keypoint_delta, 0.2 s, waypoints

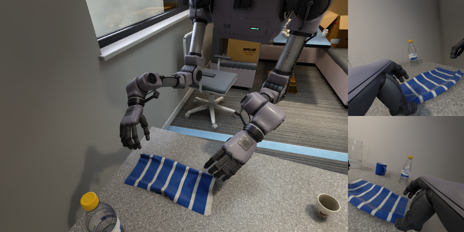R -145 482 492, 24 87 -43, -35 -33 -87, 60, tips 15 9 124, 24 84 125, 5 84 125, -14 85 122, -36 85 109. L 102 482 383, -56 83 1, 52 35 78, 60, tips 15 -10 124, 24 -84 125, 5 -85 126, -14 -85 122, -36 -84 110. Base. Camera 561, -3 60 80, 100 6 0

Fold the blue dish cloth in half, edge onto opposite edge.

R485447508497498497501501505t500500500i500501500m500500500r500500500l500500500 L518446495497499498501502505t500500500i500500500m500500499r500500500l500500500 B500500500
